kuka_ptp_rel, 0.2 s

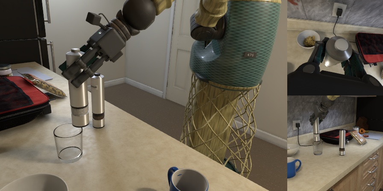R joints 134 -4 -43 102 -18 -2 62, 751 -702 270, 34 -69 -64, -89 -45 1, 45. Torso joints 721. Camera 1273 -526 434, -93 1 -38, -1 100 5

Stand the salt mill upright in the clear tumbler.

PTP_REL {A1 -0.83, A2 1.60, A3 -1.02, A4 -1.84, A5 0.91, A6 -1.40, A7 0.28}
GRIP(35.8)
